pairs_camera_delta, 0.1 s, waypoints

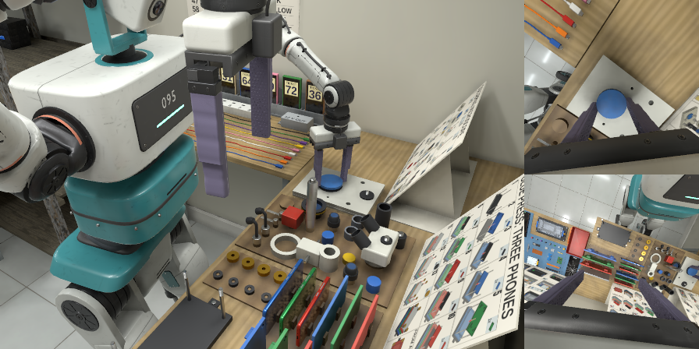R -25 -26 487, 2 83 55, 33 -53 78, 128. L 198 12 1176, 2 83 55, 97 -15 19, 68. Base. Camera 1503, -2 -83 -55

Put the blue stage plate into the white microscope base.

R: position x=+0 y=+0 z=+1 | L: position x=+0 y=+5 z=+3 rotation rx=-0.2 ry=-0.4 rz=-0.1 grip=-11 | base forward=+0 left=+0 turn_left=+0.0
